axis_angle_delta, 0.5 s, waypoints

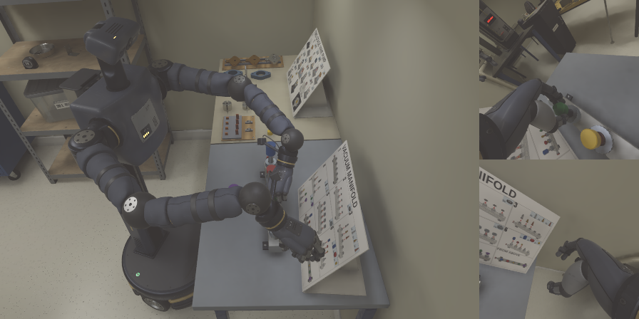R 754 -310 264, 0 0 -100, 100 3 0, 58, tips 15 11 124, 24 83 125, 6 84 125, -10 40 66, -21 39 60. L 616 -74 135, 1 -5 -100, 15 99 -5, 20, tips 15 -28 124, 24 -62 125, 6 -64 124, -10 -43 56, -22 -42 51. Base. Camera 833 -791 1062, -30 65 -69, 93 35 -7

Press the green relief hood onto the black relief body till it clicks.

right position: 0.1 0.0 -0.1; rotation: 0.19 0.98 0.02 0.1; gripper: 5.8; thumb: 0.0 0.0 0.0; index: 0.0 0.0 0.0; middle: 0.0 0.0 0.0; ring: 0.0 0.0 -0.1; little: 0.0 0.0 0.0
left position: 0.1 0.0 0.5; rotation: 0.72 0.70 -0.05 0.4; gripper: 0.7; thumb: 0.1 -0.7 -0.1; index: 0.0 0.4 -0.1; middle: 0.0 0.3 -0.1; ring: 0.0 0.0 0.0; little: 0.0 0.0 0.0
base: 0.0 0.0 0.0
